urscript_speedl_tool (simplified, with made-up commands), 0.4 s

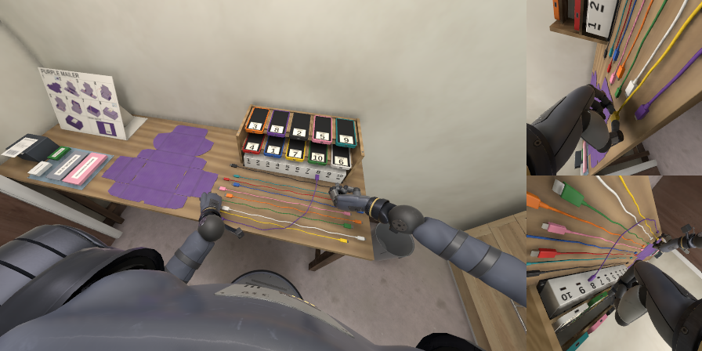R 271 541 335, -8 20 98, -83 53 -18, 0, tips 21 44 80, 17 48 125, 6 43 75, -10 40 66, -22 39 60. L -222 650 296, -56 81 17, -21 6 -98, 6, tips 17 -31 106, 19 -58 108, 6 -45 63, -10 -43 57, -22 -42 51. Base. Head 14 55. Camera 667, 0 82 57, 100 0 0

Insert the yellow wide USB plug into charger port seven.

right: speedl(in_tool([0.000, 0.000, 0.000, 0.00, 0.00, 0.00]), a=5)
right: rq_move(255)
right: set_thumb([0.000, 0.000, 0.000])
right: set_index([0.000, 0.000, 0.000])
right: set_middle([0.000, 0.000, 0.000])
right: set_ring([0.000, 0.000, 0.000])
right: set_little([0.000, 0.000, 0.000])
left: speedl(in_tool([0.000, -0.006, -0.008, 0.02, 0.00, 0.03]), a=5)
left: rq_move(248)
left: set_thumb([-0.002, -0.001, 0.000])
left: set_index([0.000, 0.000, 0.000])
left: set_middle([0.000, 0.000, 0.000])
left: set_ring([0.000, 0.001, 0.003])
left: set_little([0.000, 0.000, 0.000])
set_base([0.000, 0.000, 0.000])
set_head([0.00, 0.00])
